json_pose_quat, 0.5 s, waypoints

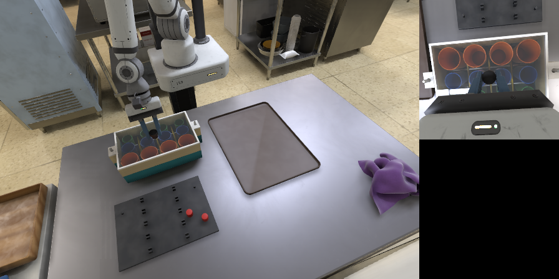R 442 -209 107, 35 0 -94, 0 -100 0, 29. Base. Camera 990 -162 649, -62 17 -76, 35 93 -7
{"arm": {"position": [0.442, -0.209, 0.107], "rotation": [0.001, -0.984, -0.001, -0.176], "gripper": 0.029}, "base": [0.000, 0.000, 0.000]}

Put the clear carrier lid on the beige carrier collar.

{"arm": {"gripper": 0.040}}
